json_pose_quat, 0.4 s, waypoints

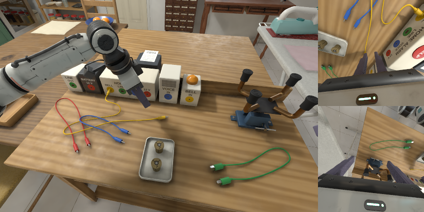R 407 -368 210, 34 7 -94, -21 98 0, 128. L 526 135 92, 19 -27 -94, 82 57 0, 28. Base. Head 10 47. Camera 148 14 486, 67 12 -73, 18 -98 0
{"right": {"position": [0.407, -0.368, 0.210], "rotation": [0.174, -0.102, 0.979, 0.016], "gripper": 0.128}, "left": {"position": [0.526, 0.135, 0.092], "rotation": [0.149, 0.454, 0.875, -0.078], "gripper": 0.028}, "base": [0.000, 0.000, 0.000], "head": [0.177, 0.821]}

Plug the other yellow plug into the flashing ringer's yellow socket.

{"right": {"position": [0.408, -0.368, 0.210], "rotation": [0.174, -0.105, 0.979, 0.020]}, "left": {"position": [0.521, 0.087, 0.060], "rotation": [0.139, 0.567, 0.806, -0.098]}}
